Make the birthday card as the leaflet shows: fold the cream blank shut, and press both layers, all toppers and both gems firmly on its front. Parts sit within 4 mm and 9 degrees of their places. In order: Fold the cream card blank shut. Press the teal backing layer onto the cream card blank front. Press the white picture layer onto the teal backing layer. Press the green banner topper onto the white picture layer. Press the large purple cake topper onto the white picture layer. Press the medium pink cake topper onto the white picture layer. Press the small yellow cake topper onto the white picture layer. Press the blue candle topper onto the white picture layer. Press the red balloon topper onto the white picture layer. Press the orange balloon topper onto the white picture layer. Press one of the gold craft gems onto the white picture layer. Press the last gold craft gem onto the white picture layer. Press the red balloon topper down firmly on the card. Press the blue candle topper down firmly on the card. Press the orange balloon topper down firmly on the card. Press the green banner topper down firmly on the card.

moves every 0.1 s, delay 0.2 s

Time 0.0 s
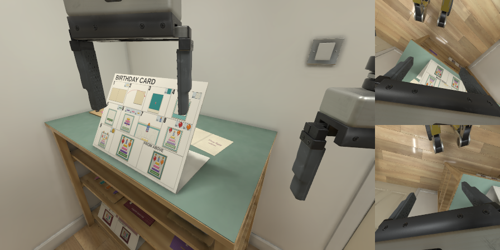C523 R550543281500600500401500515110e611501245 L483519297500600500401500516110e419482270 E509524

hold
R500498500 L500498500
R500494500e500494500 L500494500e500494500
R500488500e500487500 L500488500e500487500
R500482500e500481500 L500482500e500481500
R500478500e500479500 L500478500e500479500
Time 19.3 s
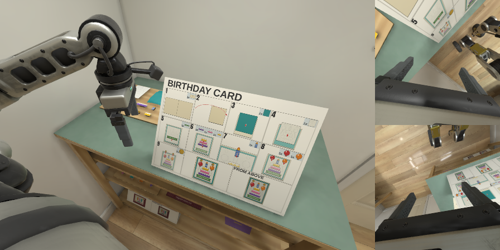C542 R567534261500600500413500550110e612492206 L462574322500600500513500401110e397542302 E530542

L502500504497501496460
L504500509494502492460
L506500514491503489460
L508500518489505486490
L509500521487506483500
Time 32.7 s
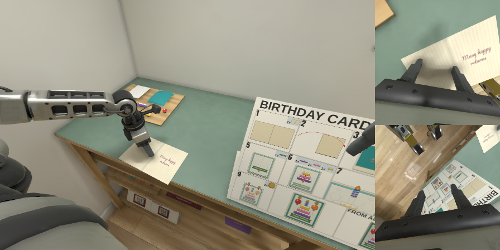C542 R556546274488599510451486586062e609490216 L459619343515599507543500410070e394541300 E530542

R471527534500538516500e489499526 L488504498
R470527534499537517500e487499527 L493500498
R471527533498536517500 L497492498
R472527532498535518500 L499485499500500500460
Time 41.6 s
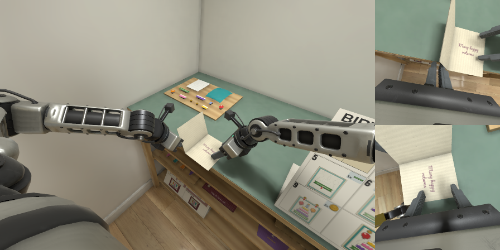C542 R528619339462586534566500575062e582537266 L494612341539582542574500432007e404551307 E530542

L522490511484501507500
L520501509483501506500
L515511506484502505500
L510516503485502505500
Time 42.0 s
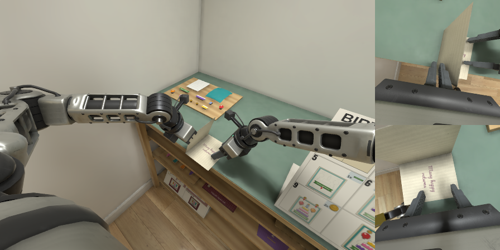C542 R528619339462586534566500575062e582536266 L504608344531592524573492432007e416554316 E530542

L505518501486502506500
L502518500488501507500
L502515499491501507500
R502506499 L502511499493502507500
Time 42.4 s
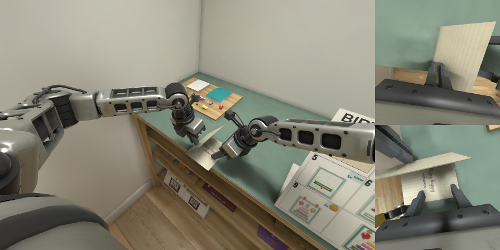C542 R528619339462586534566500575062e582537266 L507615344523597503573485433007e426557319 E530542

R503502499499501499500 L501506500495501506500
R504498497499502499500 L501503500497501505500
R508495493 L501503500499500506500
R512490489500501500500 L501503500501500507500
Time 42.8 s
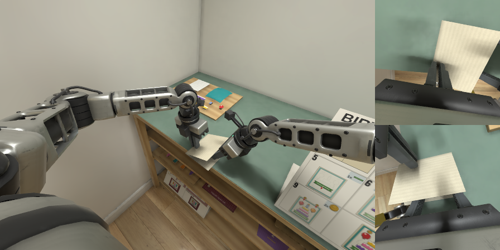C542 R529618338463587533567500574062e583535266 L507617343515599494572485433007e432558321 E530542

R518484484 L501504499502500507500
R521479479500500500518 L502506498503500506500
R516476473497503498500e515463486 L502508498503500505500
R509476468494506497500e504455489 L501508499503500503500
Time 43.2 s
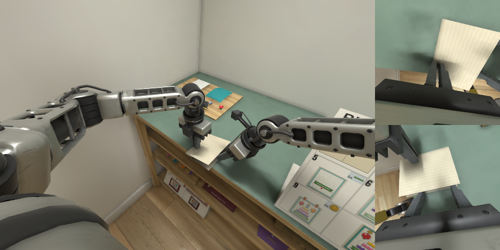C542 R535613333463587534568500573066e591527261 L508619343506600495573492432007e437558322 E530542

R506473464493508496500 L500510499
R506473462492509496500 L500512499
R506475466493508496500 L500512499499500501500
R504480472493507496500
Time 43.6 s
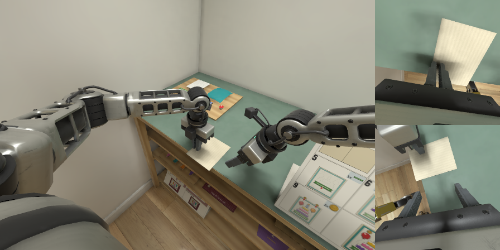C542 R540601317471591530576502565080e591507256 L508620343502600499574498432007e438559323 E530542

R503486481495505497500
R502491488496503498500
R502496494
hold
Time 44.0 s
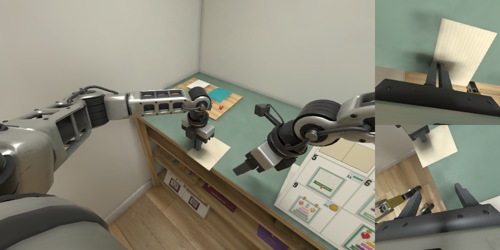C542 R541594308477594526580503559080e590496251 L508620343501600499574498432007e439559323 E530542

R500501501 L499512499
hold
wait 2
R500501502
R501501503 L499512499
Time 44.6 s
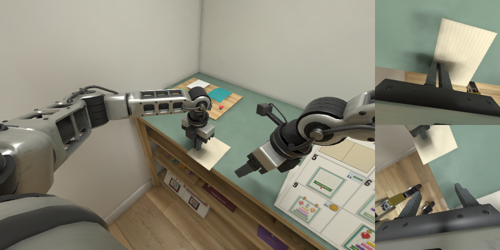C542 R541593307478594525581503559080e590496251 L508620343502600499574498432007e439559323 E530542

hold
hold
hold
R507498494499502500520e507499493 L499510499
R515496485497503499500e517499485 L499508500
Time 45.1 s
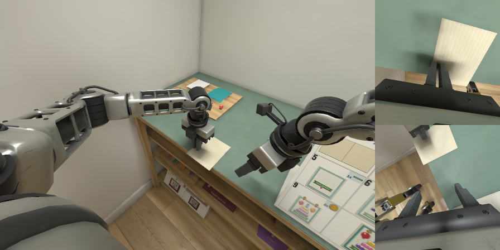C542 R541593307478594525581503559080e590497251 L508620343502600499574498432007e439559323 E530542

R525493474496505498500e528502475 L502507503500500499500
R532490467495506497500e536507466 L507507507501500498500
R536489463494507496500e539512459 L513507512502500498500
R538489461493507496500e536514455 L517506517503500497500
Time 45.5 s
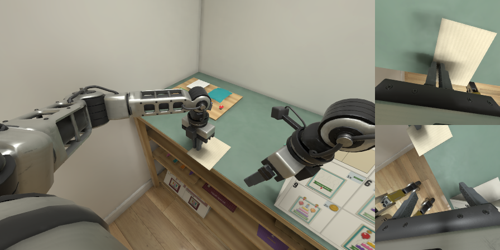C542 R551590297482596522585503553100e601497240 L510620344503600500574498432007e440559323 E530542

R539489459493508496500e532514451 L521506521505499496500
R539488459493508496500e526512450 L523506524506499495500
R539488459492508496500e521514450 L525506526507500494500
R539489460492507496500e517515449 L526506527509500493500
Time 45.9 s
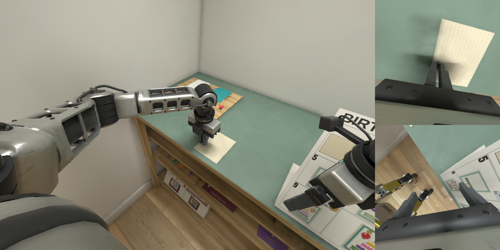C542 R567585279490598515590503543100e615503220 L518619352507600506574499433007e447559324 E530542

R539488459493507496500e513519447 L526506526509499493500
R538488460493507496500e509521449 L526506526509499493500
R533490465493507497500 L526506527509500492500
R527492472494506498500 L526505527510500492500
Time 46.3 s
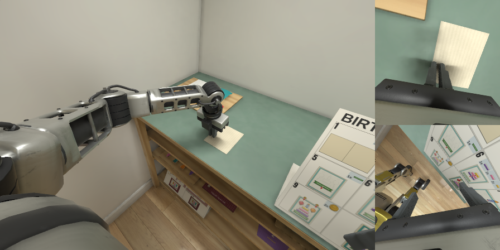C542 R584579262497600506594501533100e621511197 L528619363516597517574500433007e454559324 E530542

R520494480496504498500 L525505527510500491500
R513496487497502498500 L526505526510500491500
R507498493 L525506526509500492500
L525506526508499492500
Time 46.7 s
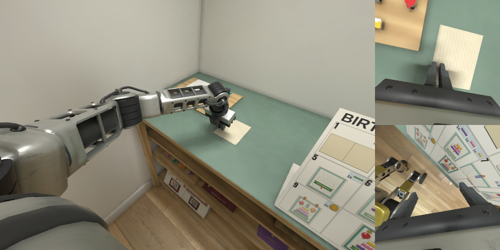C542 R593576252500600501596500526100e621516186 L539618374527591531574500433007e461560323 E530542

R501501501 L523506524508499493500
L520506521507500494500
L515506517505500496500
L510506512503500497500
